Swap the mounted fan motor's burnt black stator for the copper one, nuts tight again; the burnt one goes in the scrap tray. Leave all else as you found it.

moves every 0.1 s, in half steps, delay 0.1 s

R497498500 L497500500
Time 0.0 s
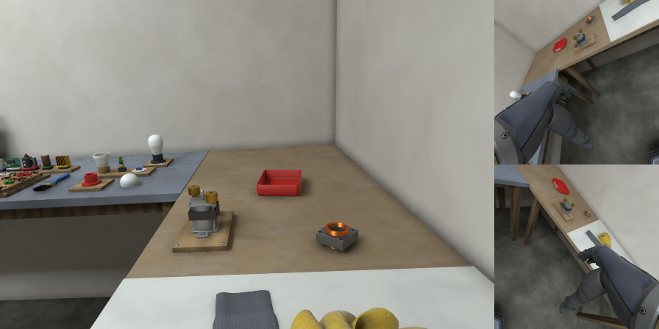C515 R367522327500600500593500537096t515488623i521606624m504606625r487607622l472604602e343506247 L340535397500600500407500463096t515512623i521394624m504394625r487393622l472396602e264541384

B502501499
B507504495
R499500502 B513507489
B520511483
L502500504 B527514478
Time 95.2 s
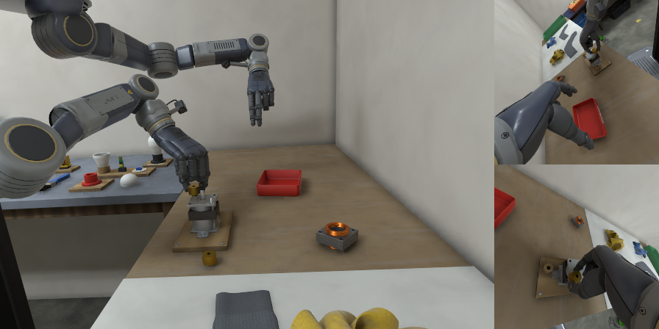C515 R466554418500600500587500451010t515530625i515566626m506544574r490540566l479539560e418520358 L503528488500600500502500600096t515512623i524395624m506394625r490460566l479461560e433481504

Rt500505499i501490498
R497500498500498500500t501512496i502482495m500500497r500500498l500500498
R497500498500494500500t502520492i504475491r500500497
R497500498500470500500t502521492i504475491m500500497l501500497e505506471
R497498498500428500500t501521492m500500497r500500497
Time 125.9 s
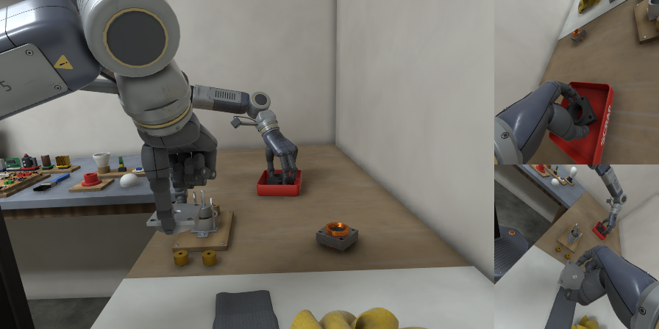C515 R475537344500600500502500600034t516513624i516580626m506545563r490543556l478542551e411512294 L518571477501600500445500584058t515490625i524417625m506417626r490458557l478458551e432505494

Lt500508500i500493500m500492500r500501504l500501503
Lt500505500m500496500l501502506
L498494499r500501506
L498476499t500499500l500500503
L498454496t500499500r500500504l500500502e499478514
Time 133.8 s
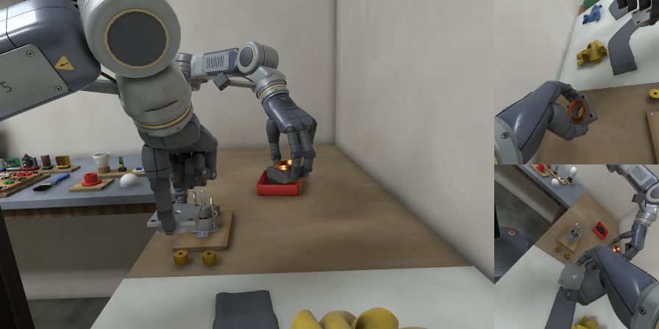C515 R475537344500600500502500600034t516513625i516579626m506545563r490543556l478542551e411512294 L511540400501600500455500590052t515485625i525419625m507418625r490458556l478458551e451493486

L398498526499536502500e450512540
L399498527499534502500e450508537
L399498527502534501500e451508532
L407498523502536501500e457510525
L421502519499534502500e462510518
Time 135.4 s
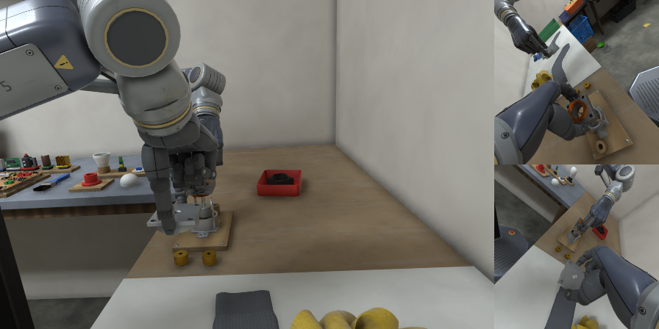C515 R475537344500600500502500600034t516513625i516579626m506545563r490543556l478542551e411512294 L471550412500600500502500600052t515485625i525419625m507418625r490458556l478458551e428500499

L502506501
L500508500
L497508500
L497506500
L497508500
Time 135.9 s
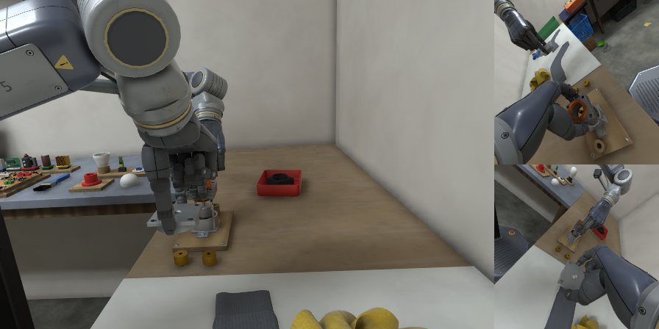C515 R475537344500600500502500600034t516513625i516579626m506545563r490543556l478542551e411512294 L472553412499600500501500600052t515485624i525419625m507418625r490458556l478458551e428502498

L497508500
L497508500t504464490m498519496
L497508500
L497508500
L499508502
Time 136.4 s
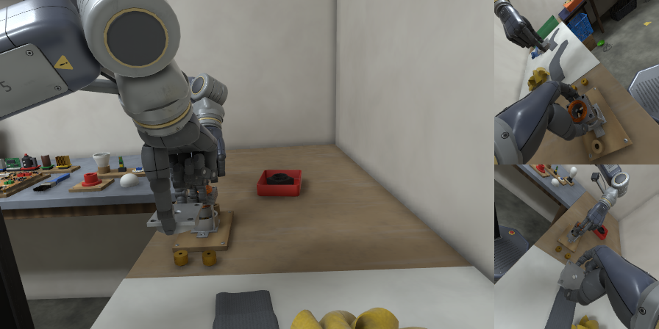C515 R475537344500600500502500600034t516513625i516579626m506545563r490543556l478542551e411512294 L472556412499600500501500600052t515485625i524418625m506418625r490458556l478458551e427503498

L499506502
L497506500
L497508500
L497508500
L497508500
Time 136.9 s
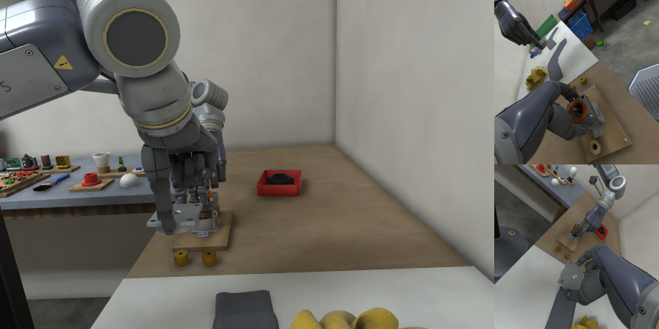C515 R475537344500600500502500600034t516513625i516579626m506545563r490543556l478542551e411512294 L472559412499600500501500600052t515485625i524418626m506418625r490458556l478458551e427505497

L497508500
L497508500
L497506500
L497506500
L499508502
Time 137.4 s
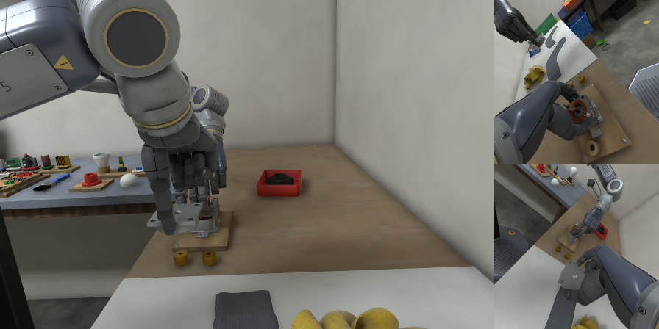C515 R475537344500600500502500600034t516513625i516579626m506545563r490543556l478542551e411512294 L472563412499600500501500600052t515485625i524418625m506418625r490458556l478458551e426506496

L499508502
L497506500
hold
hold
L497502500t502481497i499510499m500510498
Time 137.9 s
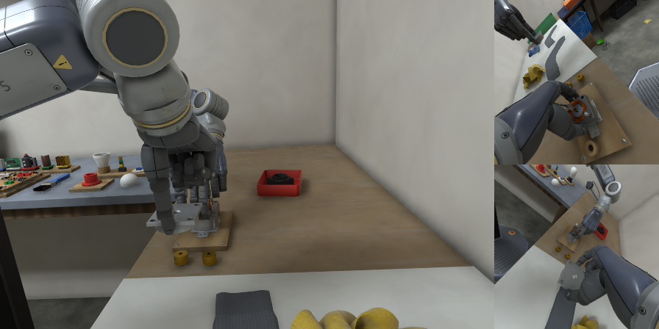C515 R475537344500600500502500600034t516513625i516579626m506545563r490543556l478542551e411512294 L472564412499600500501500600052t515485625i524418625m506418625r490458556l478458551e426507496

R498498499 Lt501500500i500501500m500501500
L497500500t500502500i500499500m500499500
Lt500502500i500497500m500497500
L498498503t500503500i500496500m500496500
L497492500t500510499i500492500m500492500r500501502l500501501
L497472500t500512500i500490500m500489500r500503503l501503503e511484506
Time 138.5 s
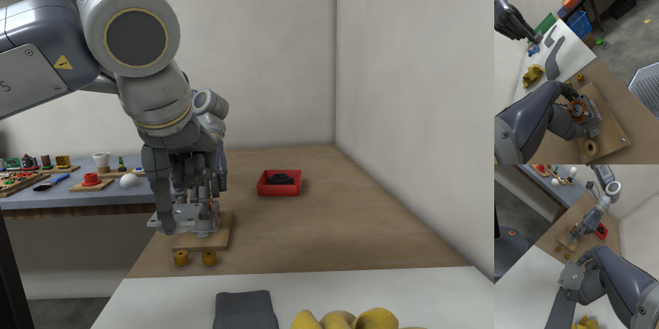C515 R475537344500600500502500600034t516513625i516579626m506545563r490543556l478542551e411512294 L472564412499600501501500600063t515491624i524413626m506413625r490458556l478458551e426506496

L497452500t500508500i500494500m500493500r500502506l500501504e514474508
L498438499i500499500m500499500r500501504l500501503e514472508
L497432500t500499500i500502500m500503500r500500503l501501506e512472510
Rt503530494 L497436513500496500500r500500502e502474514
L499444533500492500500r500500502e485476519
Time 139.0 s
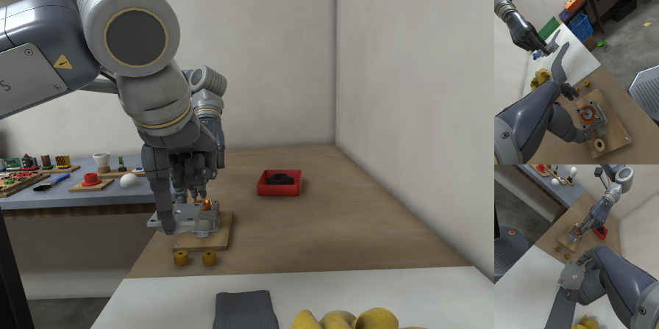C515 R475537344500600500502500600034t516513625i516579626m506545563r490543556l478542551e411511294 L472548414499600501500499600075t515498624i524408626m506408626r490460562l479461558e428499500

L503458561499482502500r500500502e455480528
R496498505 L504472588500474500500r500500502e429484531
R495500522 L504476601500470500500r500500502e418486526
R494504546 L504476603500470500500r500500502e420486520
R493506569 L507478603500470500500e426486515
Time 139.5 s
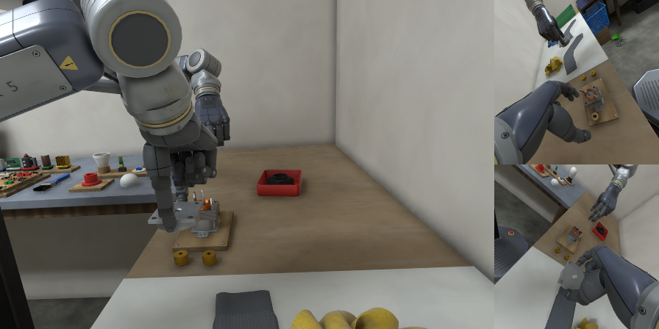C515 R475537349500600500502500600034t516513625i516579626m506545563r490543556l478542551e412512296 L474539437499600500477500597075t515498624i524408626m506409626r490460565l479461559e408494507

R493506582 L507478597500472500500e436488510
R493504566 L503482574501478498500e456490503
R493502543 L501490547503486500500e475492503
R495502532 L501492531502490501500e486496502
R495502529 L500490528500490500500e486494502
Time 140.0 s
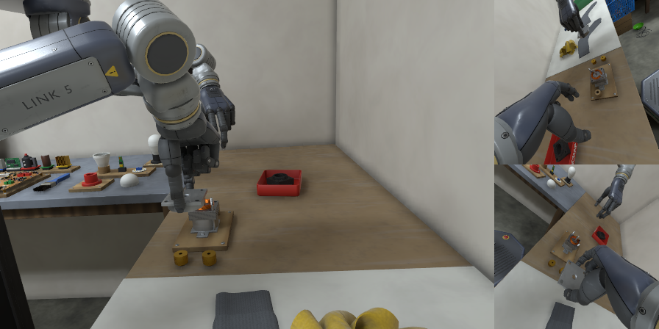C515 R474539365500600500502500600034t517513625i516579626m506545563r490543556l478542551e416513302 L475535456499600500459500591075t515498624i524408626m506409626r490460566l479461559e397492509

R496502530 L502488530501492498500e490534487
R495500535 L503490535501490498500e502602453
R492504558 L503488561500482500500e504608444
R492506583 L503482589500474500500e502568458
R492508596 L503478599500470500500e503532480
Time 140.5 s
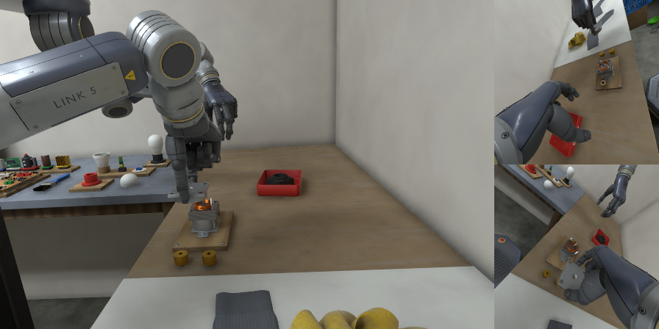C515 R473540380500600500502500600034t517513625i516579626m506545563r490543556l478542551e420513308 L477532471501600499445501584074t515498624i524408626m506409626r490460566l479461559e395510499

R491506598 L502478597502470501500e505510494
R489506597 L502480578502478501500e506498502
R491508595 L500484554501484498500e505494504
R492516581 L502492527
R493522563 L499496507
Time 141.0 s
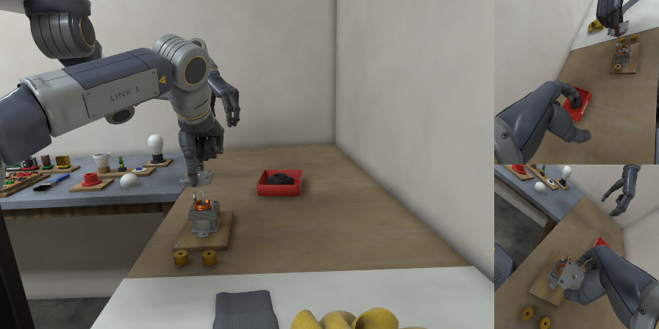C515 R472543407499600500502500600034t517513625i516579626m506545563r490543556l478542551e428511323 L478528490501600499430501572074t515498624i524408626m506409626r490460566l479461559e395511499

R494524536 L498498499502500501500
R496522512
R497514500
R497506498
R497502498 L497498498
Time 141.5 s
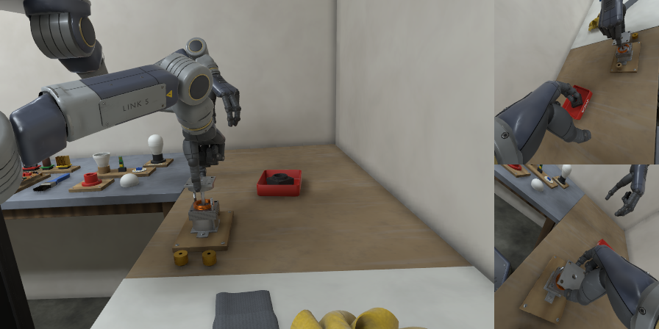C515 R472548412500600500502500600034t517513625i516579626m506545563r490543556l478542551e427512326 L478528490500600500430500572074t515498624i524408626m506409626r490460566l479461559e396511499

hold
R498498499t501530493
hold
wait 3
L498498496
hold
